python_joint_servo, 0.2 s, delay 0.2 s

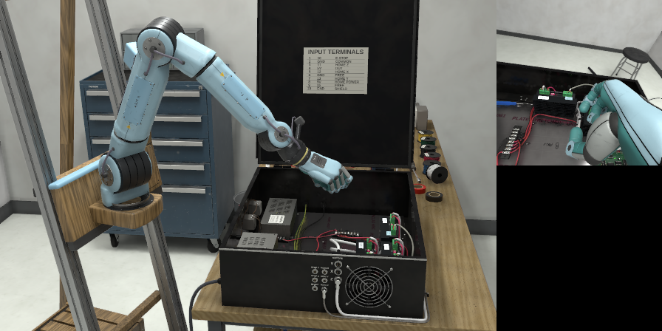R joints 21 22 32 120 -52 -7 69, 817 96 970, 8 46 -88, 100 -2 8, 15, tips 17 26 106, 18 68 108, 6 44 74, -10 40 66, -22 39 59. Torso joints 549. Camera 1310 -1494 1633, -40 85 -34, 91 42 -3
arm.servo_j([0.359, 0.383, 0.560, 2.095, -0.912, -0.131, 1.204])
arm.gripper.move(0.015)
arm.move_thumb(0.017, 0.026, 0.106)
arm.move_index(0.018, 0.068, 0.108)
arm.move_middle(0.006, 0.044, 0.074)
arm.move_ring(-0.010, 0.040, 0.066)
arm.move_little(-0.022, 0.039, 0.059)
torso.move(0.549)

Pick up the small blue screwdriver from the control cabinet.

arm.servo_j([0.168, 0.605, 0.643, 1.832, -0.941, 0.127, 1.098])
arm.gripper.move(0.014)
